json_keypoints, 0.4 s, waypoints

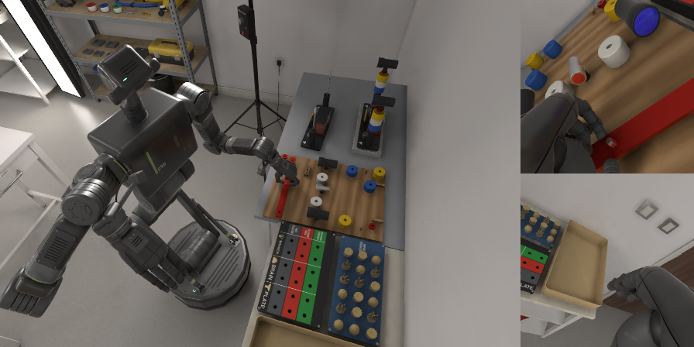R 381 -307 449, 0 0 -100, 100 0 0, 96, tips 15 -12 123, 21 106 124, 4 106 125, -13 107 122, -28 104 102. L 372 306 15, 0 0 -100, -96 -28 0, 13, tips 17 -27 107, 17 -65 108, 7 -45 63, -10 -41 57, -22 -41 52. Base. Camera 743 -402 1126, -36 50 -79, 84 54 -5
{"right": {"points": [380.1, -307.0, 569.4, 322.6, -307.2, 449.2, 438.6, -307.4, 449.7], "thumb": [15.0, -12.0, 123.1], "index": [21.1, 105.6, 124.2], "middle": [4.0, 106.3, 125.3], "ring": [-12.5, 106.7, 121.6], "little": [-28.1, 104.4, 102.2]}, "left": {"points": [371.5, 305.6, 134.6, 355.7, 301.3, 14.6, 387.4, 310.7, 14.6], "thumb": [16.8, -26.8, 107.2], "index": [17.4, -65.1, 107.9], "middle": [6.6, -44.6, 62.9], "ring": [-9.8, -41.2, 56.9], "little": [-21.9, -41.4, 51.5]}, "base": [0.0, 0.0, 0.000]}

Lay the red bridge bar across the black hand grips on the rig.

{"right": {"points": [379.9, -307.2, 569.5, 322.4, -307.5, 449.2, 438.4, -307.7, 449.7]}, "left": {"points": [369.5, 325.3, 215.9, 360.0, 323.0, 95.9, 379.2, 328.7, 95.9], "thumb": [19.2, -49.3, 95.2], "index": [21.5, -43.0, 94.2], "middle": [6.6, -44.4, 63.0], "ring": [-10.8, -42.6, 55.5], "little": [-21.4, -41.1, 51.5]}, "base": [0.0, 0.1, 0.000]}
